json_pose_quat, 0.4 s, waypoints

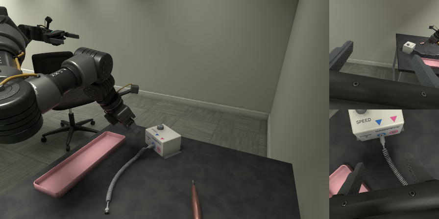R 275 -593 112, 45 -22 -86, -31 -95 7, 75. L 490 55 350, 28 -96 -7, -95 -27 -14, 110. Camera -221 -1059 493, 76 52 -40, 57 -82 4
{"right": {"position": [0.275, -0.593, 0.112], "rotation": [0.076, 0.955, -0.145, 0.249], "gripper": 0.075}, "left": {"position": [0.490, 0.055, 0.350], "rotation": [0.371, 0.553, -0.478, 0.572], "gripper": 0.110}}

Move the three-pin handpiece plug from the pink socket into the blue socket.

{"right": {"position": [0.275, -0.592, 0.114]}, "left": {"position": [0.490, 0.054, 0.350]}}
